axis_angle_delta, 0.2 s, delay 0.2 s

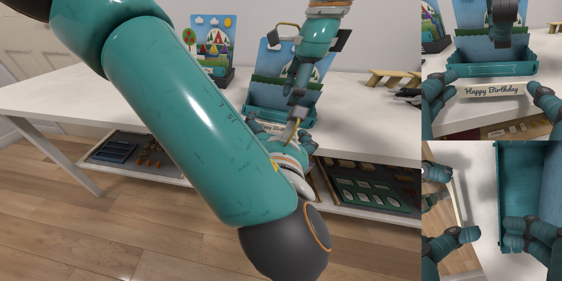R 525 -108 74, 0 0 -100, 98 -21 0, 25, tips 0 -21 130, 12 21 131, -12 21 130. L 465 -80 38, 96 -18 -19, -21 -97 -10, 91, tips 0 55 145, 12 -50 147, -12 -55 146. Base. Head 11 43. Camera 189 16 229, 72 14 -68, 19 -98 0

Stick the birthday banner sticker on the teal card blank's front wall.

right position: 0.3 -0.6 -2.1; rotation: -0.08 0.08 0.99 0.6; gripper: 2.5; thumb: 0.0 0.0 0.0; index: 0.0 0.0 0.0; middle: 0.0 0.0 0.0
left position: 2.9 -0.6 -0.4; rotation: 0.06 -0.20 -0.98 0.5; gripper: 8.8; thumb: 0.0 -0.1 0.0; index: 0.0 0.0 0.0; middle: 0.0 0.3 0.0
base: 0.0 0.0 0.0
